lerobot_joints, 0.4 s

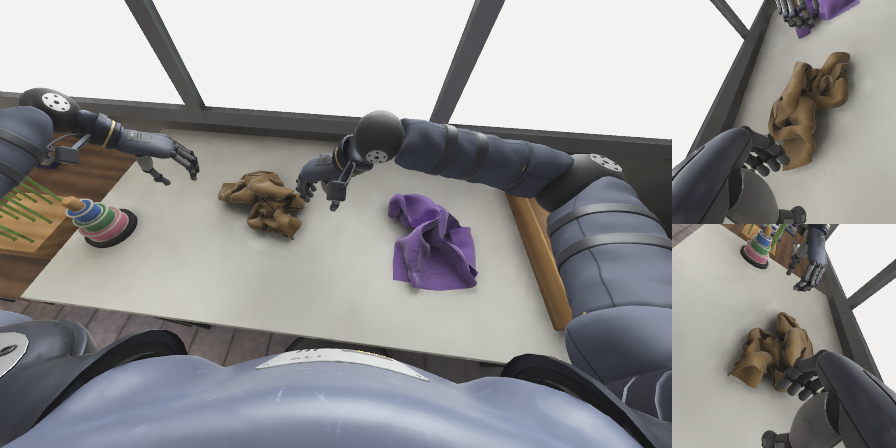R joints 77 25 -79 114 68 -65 23, 432 59 125, 0 0 -100, 40 92 -1, 50, tips 15 14 124, 21 79 125, 4 79 126, -12 80 122, -27 82 109. L joints 57 74 -54 81 114 -76 -66, 505 435 102, 0 0 -100, -41 91 0, 49, tips 15 -15 124, 21 -79 125, 4 -79 125, -12 -80 122, -27 -82 109. Torso joints 616. Base. Head 3 58. Camera 119 4 533, 53 3 -85, 6 -100 0
{"right_j1.pos": 77.3, "right_j2.pos": 25.1, "right_j3.pos": -79.3, "right_j4.pos": 114.2, "right_j5.pos": 67.9, "right_j6.pos": -65.2, "right_j7.pos": 23.0, "right_grip.pos": 52, "right_thumb_x.pos": 14.9, "right_thumb_y.pos": 14.4, "right_thumb_z.pos": 124.3, "right_index_x.pos": 21.0, "right_index_y.pos": 79.1, "right_index_z.pos": 125.2, "right_middle_x.pos": 4.1, "right_middle_y.pos": 79.5, "right_middle_z.pos": 125.6, "right_ring_x.pos": -12.4, "right_ring_y.pos": 80.1, "right_ring_z.pos": 121.7, "right_little_x.pos": -27.2, "right_little_y.pos": 82.2, "right_little_z.pos": 109.1, "left_j1.pos": 57.0, "left_j2.pos": 74.1, "left_j3.pos": -54.4, "left_j4.pos": 80.9, "left_j5.pos": 114.4, "left_j6.pos": -75.5, "left_j7.pos": -65.8, "left_grip.pos": 52, "left_thumb_x.pos": 15.0, "left_thumb_y.pos": -14.7, "left_thumb_z.pos": 124.0, "left_index_x.pos": 20.9, "left_index_y.pos": -78.9, "left_index_z.pos": 125.5, "left_middle_x.pos": 4.2, "left_middle_y.pos": -79.4, "left_middle_z.pos": 125.4, "left_ring_x.pos": -12.4, "left_ring_y.pos": -80.4, "left_ring_z.pos": 121.8, "left_little_x.pos": -27.4, "left_little_y.pos": -81.7, "left_little_z.pos": 109.4, "t1.pos": 615.9, "forward.pos": 0.0, "left.pos": 0.0, "turn_left.pos": 0.0, "pan.pos": 3.4, "tilt.pos": 58.0}

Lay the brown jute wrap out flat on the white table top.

{"right_j1.pos": 73.7, "right_j2.pos": 16.2, "right_j3.pos": -82.8, "right_j4.pos": 104.9, "right_j5.pos": 72.9, "right_j6.pos": -59.5, "right_j7.pos": 4.6, "right_grip.pos": 52, "right_thumb_x.pos": 15.2, "right_thumb_y.pos": 14.6, "right_thumb_z.pos": 124.2, "right_index_x.pos": 20.9, "right_index_y.pos": 79.4, "right_index_z.pos": 125.8, "right_middle_x.pos": 4.1, "right_middle_y.pos": 79.7, "right_middle_z.pos": 125.6, "right_ring_x.pos": -12.5, "right_ring_y.pos": 79.9, "right_ring_z.pos": 121.7, "right_little_x.pos": -27.1, "right_little_y.pos": 82.5, "right_little_z.pos": 109.0, "left_j1.pos": 60.5, "left_j2.pos": 62.6, "left_j3.pos": -57.2, "left_j4.pos": 73.9, "left_j5.pos": 111.5, "left_j6.pos": -82.4, "left_j7.pos": -76.1, "left_grip.pos": 52, "left_thumb_x.pos": 15.2, "left_thumb_y.pos": -14.4, "left_thumb_z.pos": 124.0, "left_index_x.pos": 20.9, "left_index_y.pos": -79.1, "left_index_z.pos": 125.5, "left_middle_x.pos": 4.2, "left_middle_y.pos": -78.8, "left_middle_z.pos": 125.0, "left_ring_x.pos": -12.4, "left_ring_y.pos": -80.2, "left_ring_z.pos": 121.7, "left_little_x.pos": -27.1, "left_little_y.pos": -82.1, "left_little_z.pos": 109.5, "t1.pos": 618.2, "forward.pos": 0.0, "left.pos": 0.0, "turn_left.pos": 0.0, "pan.pos": 3.4, "tilt.pos": 58.0}
